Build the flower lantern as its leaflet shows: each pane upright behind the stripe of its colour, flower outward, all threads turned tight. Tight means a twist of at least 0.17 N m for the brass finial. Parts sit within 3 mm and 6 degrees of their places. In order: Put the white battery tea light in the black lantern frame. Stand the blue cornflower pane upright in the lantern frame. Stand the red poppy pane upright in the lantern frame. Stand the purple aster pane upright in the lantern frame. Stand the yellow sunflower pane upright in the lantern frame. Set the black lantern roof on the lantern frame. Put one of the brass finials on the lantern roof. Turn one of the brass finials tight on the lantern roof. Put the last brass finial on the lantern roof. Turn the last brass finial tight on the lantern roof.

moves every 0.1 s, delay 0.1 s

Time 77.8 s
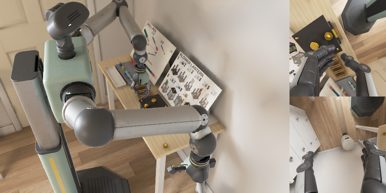C542 R542715373500600501477499597126t500425645i523574647m500574647r477574647e469624359 L496756539501600493401502514015t500517645i523484646m500484646r477484647e466660607

L501499497500510499500t500508500i500493500m500493500r500493500
L503500493501520498500t500509500i500491500m500491500r500491500
L504500490502529498500
L506500488502536498500e516494485
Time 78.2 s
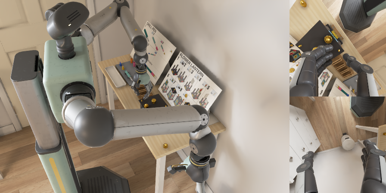C542 R542714373501600501477500597126t500425645i523574647m500574647r477574647e469624359 L497756537502600493407504535029t500524645i523477646m500477646r477477647e468660605

L507500486502541498500r500499500e517492483
L507499486502543498500e517493482
L507499486502543498500e516494483
L506500488502538498500e514495484
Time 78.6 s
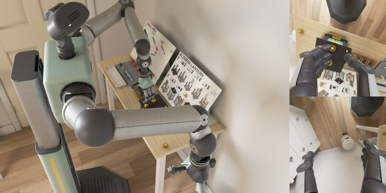C542 R542715373500600501477500597126t500425645i523574647m500574647r477574647e469624359 L501756531501600496444504583034t500527645i523475646m500475647r477475647e475657598

L505501490501532499500e512496484
L502504494501522500500
L500506497500510500500
L499505499
